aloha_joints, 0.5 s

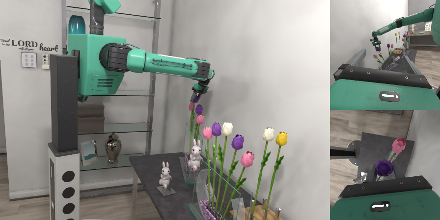R joints 85 26 -92 66 -72 77 -59, 711 -114 1215, -12 35 -93, 99 11 -8, 44. L joints 8 36 41 124 124 -90 124, 402 358 1460, 32 -95 -7, -87 -26 -41, 110. Torso joints 919. Base. Camera -475 -1342 1528, 59 77 -23, 80 -59 8
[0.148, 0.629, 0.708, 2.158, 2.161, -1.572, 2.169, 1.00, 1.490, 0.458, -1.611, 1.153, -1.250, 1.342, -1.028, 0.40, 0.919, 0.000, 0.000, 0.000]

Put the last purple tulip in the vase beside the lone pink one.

[0.148, 0.629, 0.709, 2.158, 2.162, -1.572, 2.169, 1.00, 1.453, 0.431, -1.626, 1.112, -1.270, 1.321, -1.046, 0.35, 0.919, 0.000, 0.000, 0.000]
